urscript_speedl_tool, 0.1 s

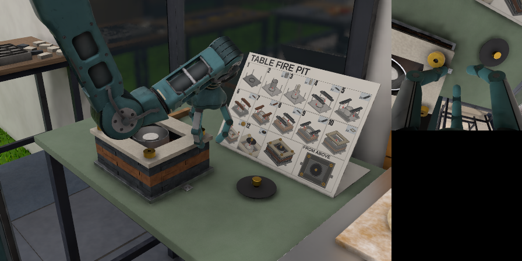R 20 471 929, 0 100 1, 55 0 -83, 45, tips 0 -30 152, 27 16 153, -27 15 152. Base. Camera 603, -1 44 90, 100 2 0

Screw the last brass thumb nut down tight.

speedl(in_tool([0.035, -0.092, 0.005, 0.00, 0.00, 0.00]), a=5)
rq_move(176)
set_thumb([0.000, 0.000, 0.000])
set_index([0.000, 0.000, 0.000])
set_middle([0.000, 0.000, 0.000])
set_base([0.000, 0.000, 0.00])
